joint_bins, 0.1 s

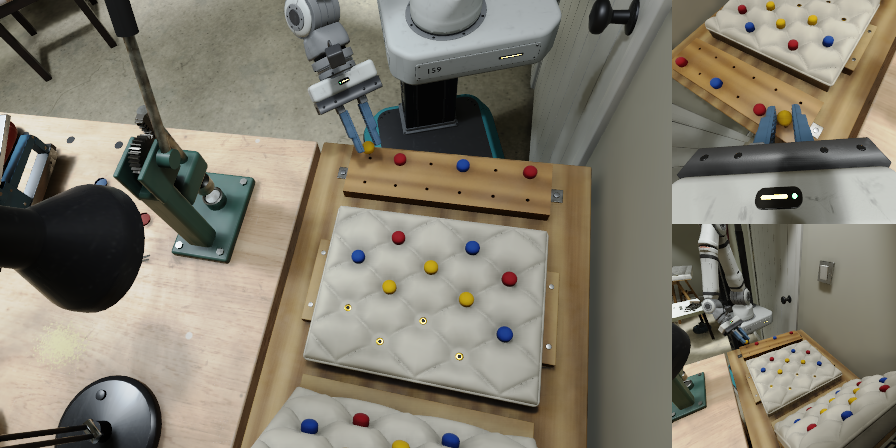R joints 54 13 144 86 46 32, 400 -197 49, 71 24 -66, 31 -95 0, 20. Torso joints 476. Camera 888 -179 738, -44 -11 -89, 9 98 -16

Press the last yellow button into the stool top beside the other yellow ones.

118 128 121 129 124 138 1 128
